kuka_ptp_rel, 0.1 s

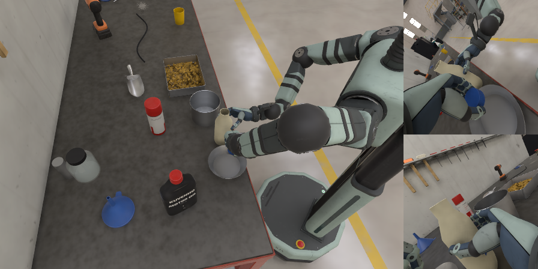R joints 60 5 58 90 -54 37 -38, 452 192 98, 18 98 -10, 98 -18 1, 59, tips 20 2 105, 20 74 106, 2 74 105, -12 73 102. L joints 157 47 -23 132 -10 -5 -93, 361 283 107, 0 -1 -100, -65 76 -1, 36, tips 13 -15 104, 18 -64 105, 3 -64 105, -10 -58 102. Torso joints 787. Camera 161 775 910, 34 -48 -81, -83 -56 -1

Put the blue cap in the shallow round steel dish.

R: GRIP(43.5)
L: PTP_REL {A1 -2.46, A2 0.38, A3 0.45, A4 -2.17, A5 -0.48, A6 -3.71, A7 -4.83}
L: GRIP(21.2)
